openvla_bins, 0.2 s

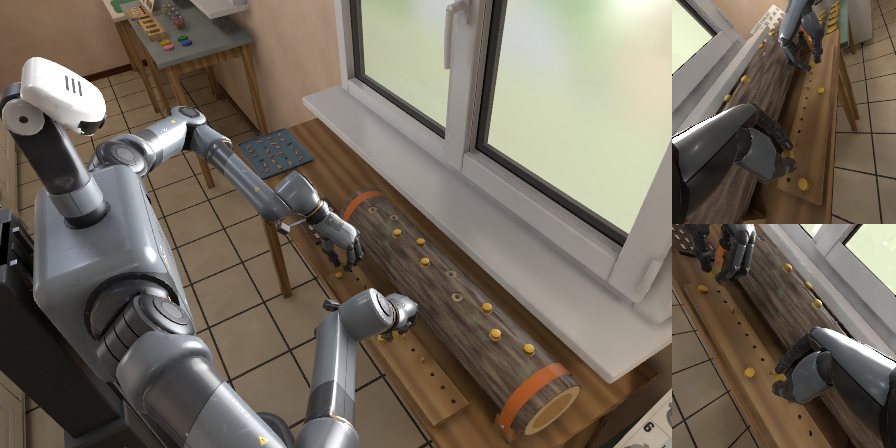R 121 227 1003, 10 73 68, 59 -59 55, 11, tips 17 33 124, 25 59 125, 6 60 125, -13 40 62. L 17 96 1155, 10 74 67, -92 -19 35, 11, tips 17 -31 124, 25 -58 125, 6 -59 124, -13 -40 62. Base. Camera 1802, -10 -74 -67

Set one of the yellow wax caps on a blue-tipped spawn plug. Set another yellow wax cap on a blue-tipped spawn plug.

137 105 105 127 119 118 0 128 128 128 128 128 128 128 128 128 128 128 128 136 96 114 128 130 131 0 128 128 128 128 128 128 128 128 128 128 128 128 128 128 128
